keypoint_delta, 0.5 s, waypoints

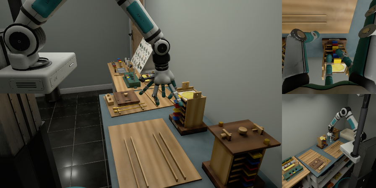R 107 435 852, 10 99 3, 63 -9 77, 55, tips 0 -52 147, 113 -37 129, 16 22 147, -16 22 146, -113 -36 129. Base. Camera 647, 0 44 90, 100 1 0

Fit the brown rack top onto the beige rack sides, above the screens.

R411547646501498508485504488t500523500i500500500m500500500r500500500l500500500 B500500500
